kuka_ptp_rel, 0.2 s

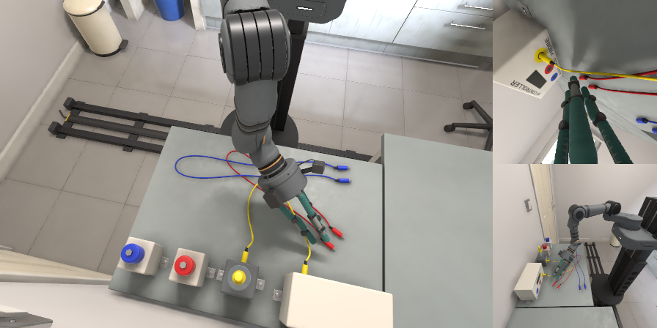R joints 24 -47 84 106 -7 -77 105, 611 251 54, 49 69 -54, -29 -45 -84, 26. Torso joints 873. Base. Camera 769 105 722, -41 -9 -91, -22 97 0

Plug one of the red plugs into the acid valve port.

PTP_REL {A1 0.14, A2 1.29, A3 0.92, A4 -1.99, A5 -5.39, A6 2.27, A7 -0.70}
